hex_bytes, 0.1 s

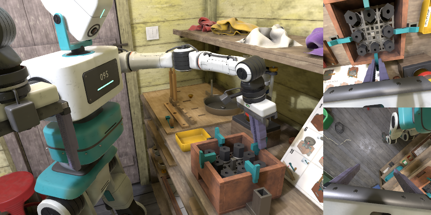R -232 266 317, 0 100 0, 61 0 79, 128. L 287 426 644, 21 98 6, -26 0 97, 11. Base. Camera 1403, -3 40 92, 100 7 0

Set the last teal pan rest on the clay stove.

800800800800800800000800800800800800800CB2800800800
